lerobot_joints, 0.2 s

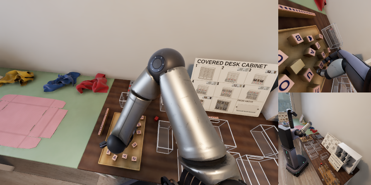R joints 120 6 40 133 70 77 -32, 351 -73 29, -7 -21 -97, 89 -46 3, 10, tips 13 24 105, 13 55 105, 5 37 62, -9 34 55. Torso joints 702. Base. Head -20 49. Camera 124 -28 611, 62 -22 -76, -34 -94 0
{"j1.pos": 119.7, "j2.pos": 6.1, "j3.pos": 40.3, "j4.pos": 133.1, "j5.pos": 69.9, "j6.pos": 76.6, "j7.pos": -32.5, "grip.pos": 12, "thumb_x.pos": 12.6, "thumb_y.pos": 23.5, "thumb_z.pos": 104.5, "index_x.pos": 12.8, "index_y.pos": 55.5, "index_z.pos": 105.3, "middle_x.pos": 5.2, "middle_y.pos": 36.5, "middle_z.pos": 62.3, "ring_x.pos": -8.6, "ring_y.pos": 33.5, "ring_z.pos": 55.2, "t1.pos": 701.7, "forward.pos": 0.0, "left.pos": 0.0, "turn_left.pos": 0.0, "pan.pos": -20.0, "tilt.pos": 49.0}

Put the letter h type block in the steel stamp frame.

{"j1.pos": 120.7, "j2.pos": 6.6, "j3.pos": 41.0, "j4.pos": 133.5, "j5.pos": 70.8, "j6.pos": 76.7, "j7.pos": -33.2, "grip.pos": 0, "thumb_x.pos": 13.6, "thumb_y.pos": 35.0, "thumb_z.pos": 101.5, "index_x.pos": 13.9, "index_y.pos": 44.8, "index_z.pos": 102.5, "middle_x.pos": 5.2, "middle_y.pos": 36.5, "middle_z.pos": 59.8, "ring_x.pos": -8.6, "ring_y.pos": 33.5, "ring_z.pos": 53.0, "t1.pos": 701.7, "forward.pos": 0.0, "left.pos": 0.1, "turn_left.pos": 0.0, "pan.pos": -19.8, "tilt.pos": 49.0}
